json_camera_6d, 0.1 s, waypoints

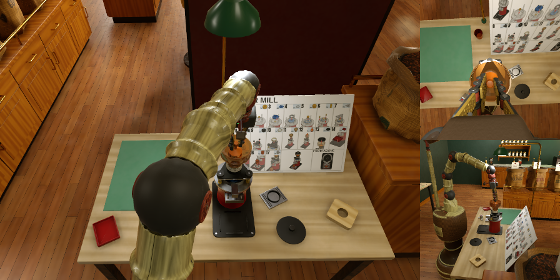R 90 8 962, 1 53 85, 100 -1 0, 16. Base. Camera 1084, -1 -67 -75
{"arm": {"position": [0.090, 0.008, 0.962], "rotation": [-0.005, -0.850, 0.527, 1.000, -0.008, -0.004], "gripper": 0.016}, "base": [0.000, 0.000, 0.000]}

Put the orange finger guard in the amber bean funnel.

{"arm": {"position": [0.090, 0.009, 0.963], "rotation": [-0.007, -0.842, 0.539, 1.000, -0.009, -0.002], "gripper": 0.008}, "base": [0.000, 0.000, 0.000]}
